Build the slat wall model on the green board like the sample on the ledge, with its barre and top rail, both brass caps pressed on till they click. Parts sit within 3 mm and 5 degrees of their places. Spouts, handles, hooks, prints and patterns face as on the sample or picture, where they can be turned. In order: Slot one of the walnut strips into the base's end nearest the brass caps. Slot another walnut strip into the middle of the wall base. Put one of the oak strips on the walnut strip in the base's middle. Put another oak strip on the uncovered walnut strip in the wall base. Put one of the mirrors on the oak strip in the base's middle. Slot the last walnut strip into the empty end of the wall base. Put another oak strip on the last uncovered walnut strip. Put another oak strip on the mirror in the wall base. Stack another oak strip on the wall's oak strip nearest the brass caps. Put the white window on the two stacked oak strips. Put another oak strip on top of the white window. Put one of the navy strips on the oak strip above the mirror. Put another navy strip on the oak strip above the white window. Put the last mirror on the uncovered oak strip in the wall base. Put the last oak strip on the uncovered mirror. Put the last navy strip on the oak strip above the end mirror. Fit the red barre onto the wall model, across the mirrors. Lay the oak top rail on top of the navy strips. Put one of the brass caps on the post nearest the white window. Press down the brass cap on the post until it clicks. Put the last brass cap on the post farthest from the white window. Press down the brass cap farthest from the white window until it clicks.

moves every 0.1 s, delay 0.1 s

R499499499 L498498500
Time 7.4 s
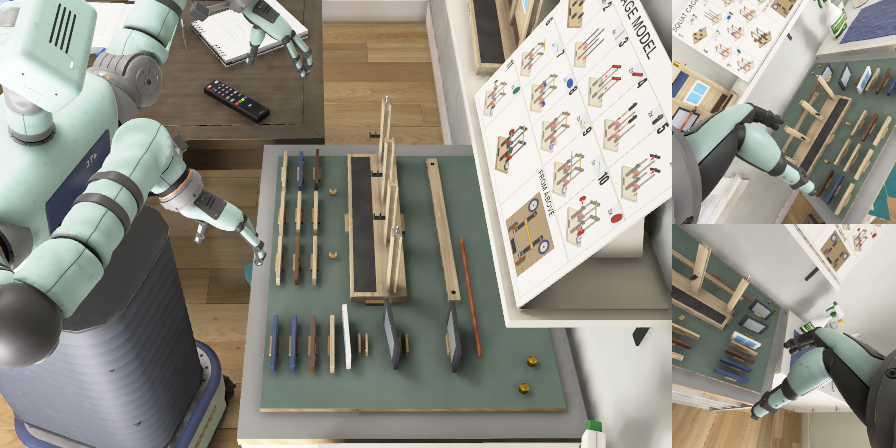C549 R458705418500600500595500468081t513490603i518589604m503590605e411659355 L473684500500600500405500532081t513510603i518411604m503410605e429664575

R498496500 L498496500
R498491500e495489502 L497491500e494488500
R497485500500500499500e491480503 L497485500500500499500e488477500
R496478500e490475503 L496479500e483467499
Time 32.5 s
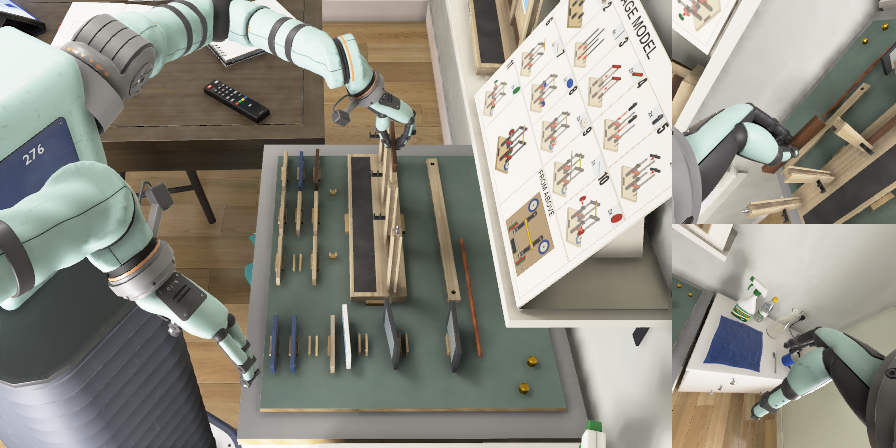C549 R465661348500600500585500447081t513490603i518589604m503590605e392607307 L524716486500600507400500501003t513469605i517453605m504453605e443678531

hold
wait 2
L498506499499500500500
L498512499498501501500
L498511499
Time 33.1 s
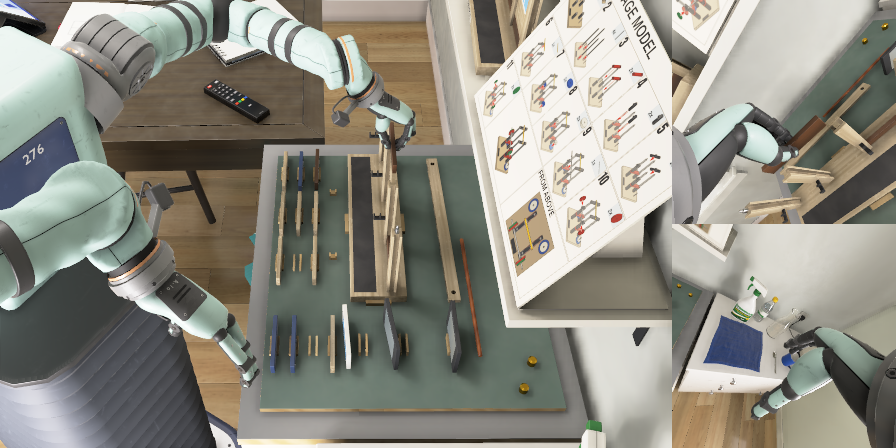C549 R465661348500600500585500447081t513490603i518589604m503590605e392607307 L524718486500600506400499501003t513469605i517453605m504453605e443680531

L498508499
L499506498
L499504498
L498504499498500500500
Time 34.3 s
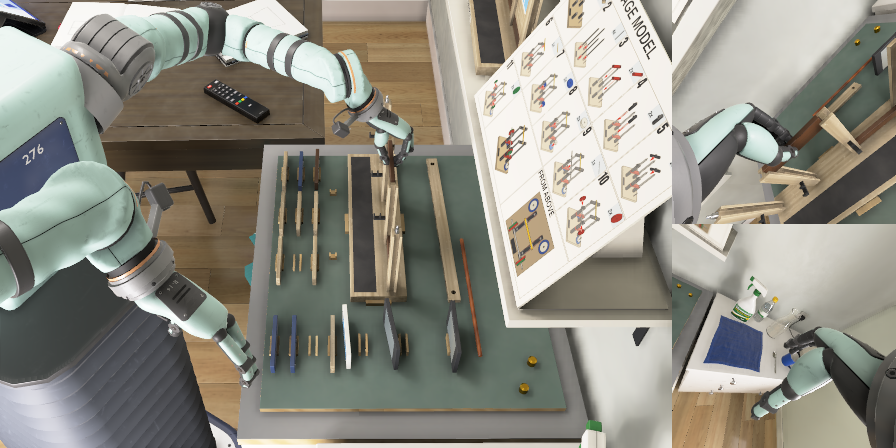C549 R465661348500600500585500447081t513490603i518589604m503590605e392607307 L524726486499600498400499501003t512469605i517453605m504453605e440686529

L499532499
L498541500501500500500
L499546500
L499546499501500499500
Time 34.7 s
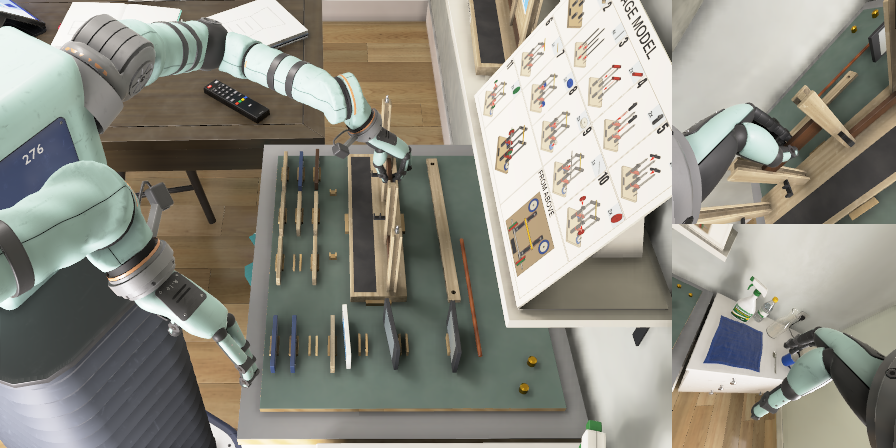C549 R465661348500600500585500447081t513490603i518589604m503590605e392607307 L524743486498600499400498501003t513468604i517453605m504453605e437695525

L498541499
L498534499
L499521500
L499508500
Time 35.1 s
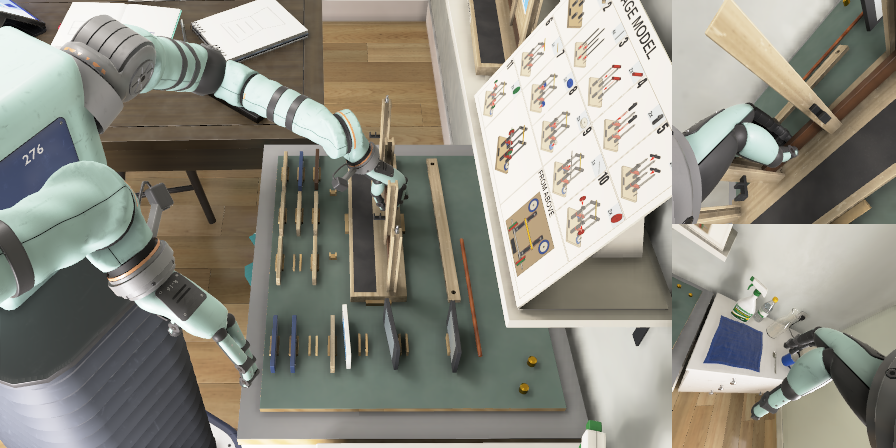C549 R465661348500600500585500447081t513490603i518589604m503590605e392607307 L524760486499600500400499502003t513468604i517453605m504453605e436702520

hold
hold
hold
L499498500
Lt501490497i500507497m500503499
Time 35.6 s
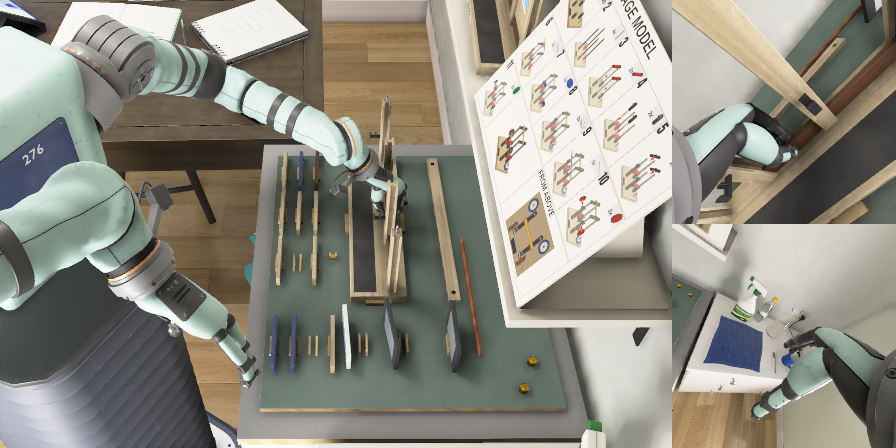C549 R465661348500600500585500447081t513490603i518589604m503590605e392607307 L524762486499600499400499501003t513469604i517453605m504453605e436703519

L499499500t500496499i500502499m500501500
Lt500501500i500499500m500499500
Lt500501500i500499500m500499500
Lt500502500i500498500m500498500
L499496499t500502500i500498500m500497500
L499493499t500506500i500493500m500494500
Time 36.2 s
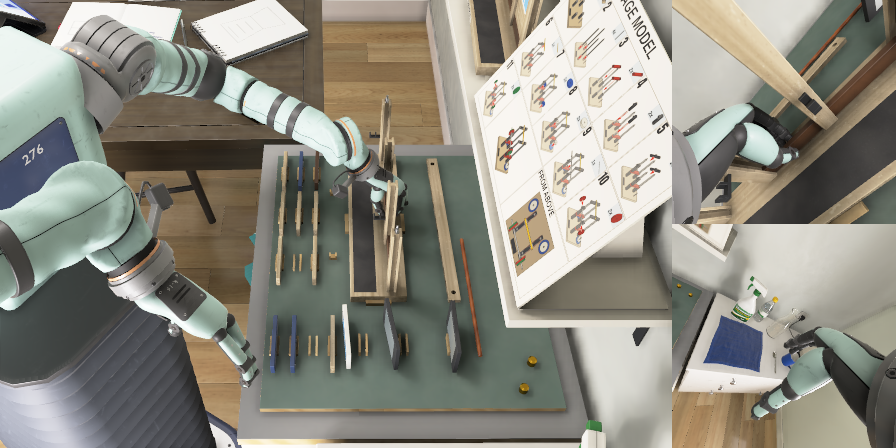C549 R465661348500600500585500447081t513490603i518589604m503590605e392607307 L524762486499600499400499501007t513471604i517451605m504451606e436703519

L498487500t500506500i500492500m500493500
L496481500t500505500i500494500
L487482497
L475487495
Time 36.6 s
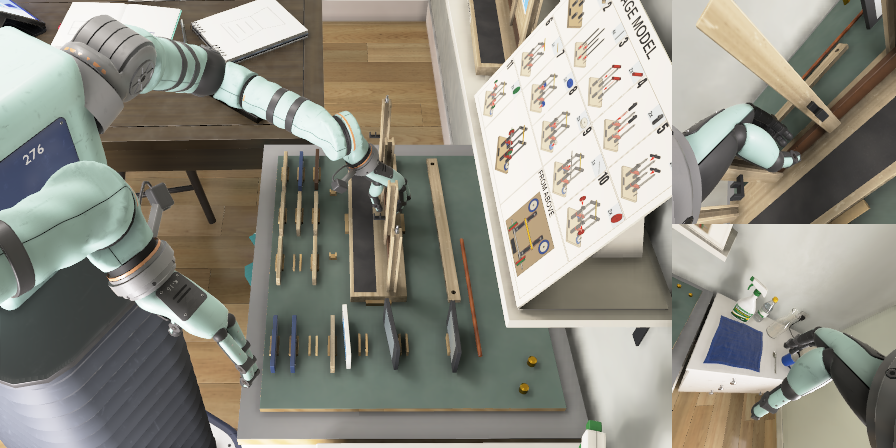C549 R465661348500600500585500447081t513490603i518589604m503590605e392607307 L523756486499600499400499501020t512477604i517444605m504444606e434700522

L462495499t500501500
L453502505
L450506510
L451508511501499499500
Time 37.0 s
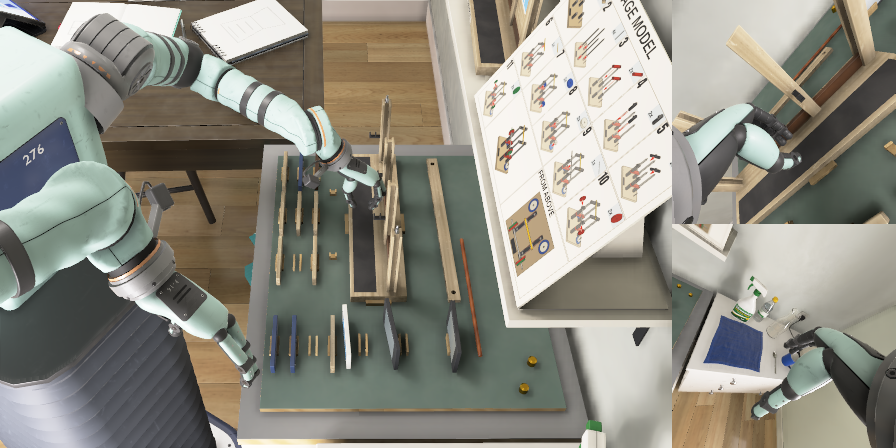C549 R465661348500600500585500447081t513490603i518589604m503590605e392607307 L506755487500600499400500501022t512478604i517444605m504444606e417699526

L457509510
L465510509500500500500
L479507505
L491503501
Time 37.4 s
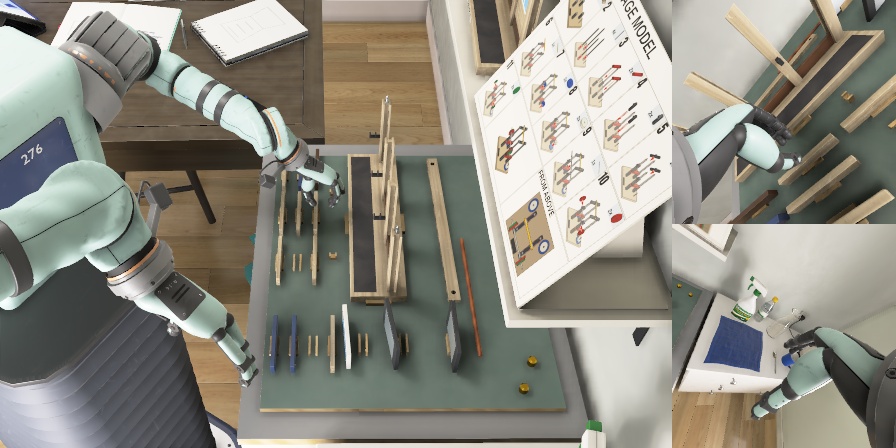C549 R465661348500600500585500447081t513490603i518589604m503590605e392607307 L489760491501600500400501501022t512478604i517444605m504444606e402697526

hold
hold
hold
hold
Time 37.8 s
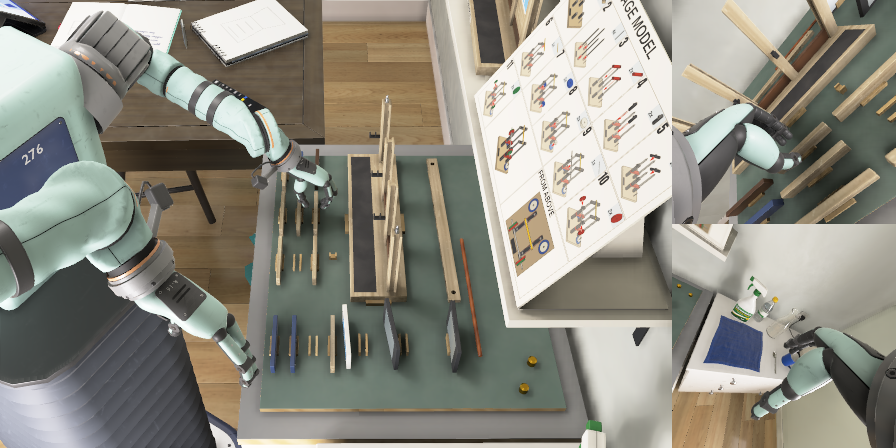C549 R465661348500600500585500447081t513490603i518589604m503590605e392607307 L488761491500600500400500501022t512478604i517444605m504444606e402697526

L500506500t500497500i501503500m500504500
L501512499500499500500t500495500i501505500m500506500
L501512499i500506500
L500508500t500496500i500506500m500506500
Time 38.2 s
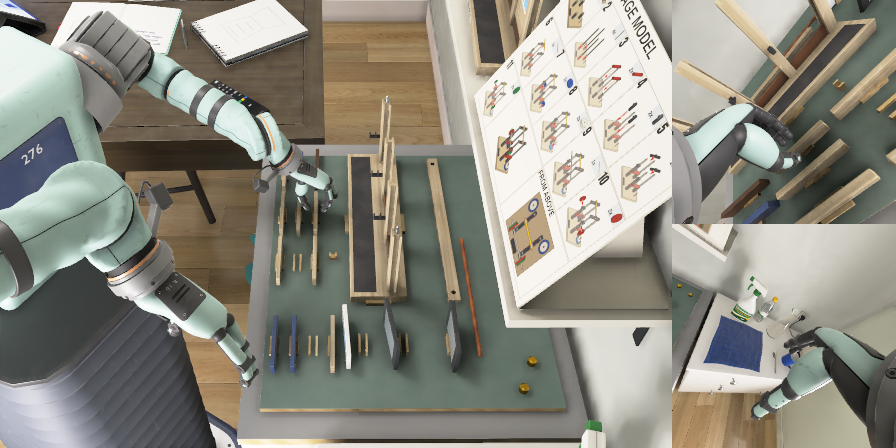C549 R465661348500600500585500447081t513490603i518589604m503590605e392607307 L488764491500600500400500500015t512475604i518447606m504448606e402699524

L499503500t500496500i500506500m500506500
L498500499t500496500i500506500m500506500
Lt500496500i500506499m500506499
Lt500499500m500502499
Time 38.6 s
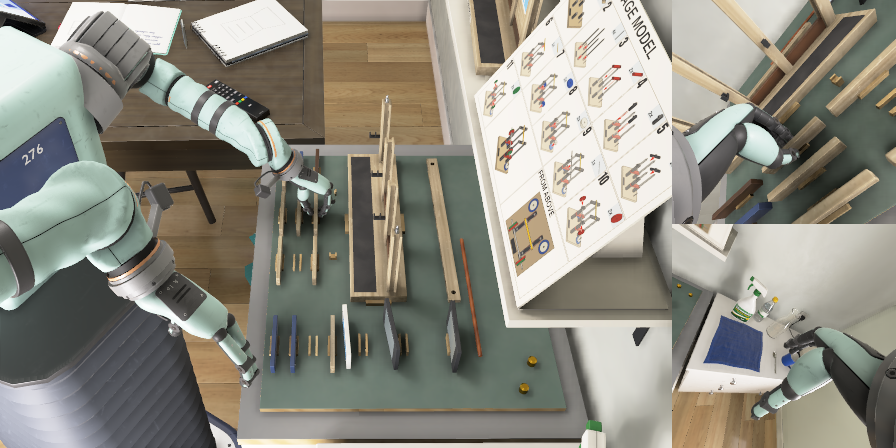C549 R465661348500600500585500447081t513490603i518589604m503590605e392607307 L488766491500600500400500500006t513471605i518453606m504453606e402700524

Lt501494498m500503498
L499498500t501488495i499506497m500504497
L498491500t502485495i499508497
L500482500t502487495
